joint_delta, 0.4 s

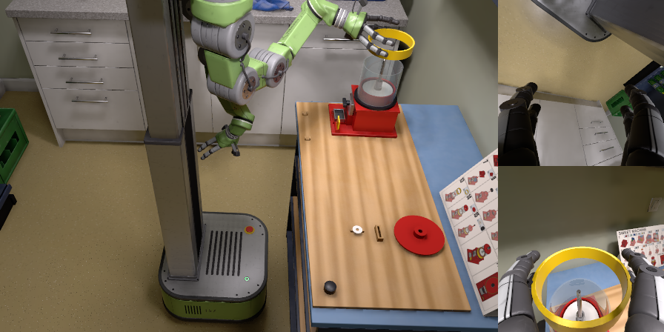R joints -60 12 50 45 -45 -96 -171, 572 167 1207, 94 -27 -21, -28 -96 0, 123, tips 19 -70 147, 18 69 147, -18 76 144, -18 -76 144. L joints -4 -42 43 24 148 63 -150, -2 256 613, -44 24 -87, -80 -55 25, 126, tips 18 74 147, 18 -74 147, -18 -74 147, -18 74 147. Torso joints 828. Base. Camera 176 -1184 1939, -2 71 -70, 100 4 1

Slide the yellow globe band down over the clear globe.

R498507495495499499503501t500500500i500500500m500450506r500550506 L492502498500506500504500 B500499500
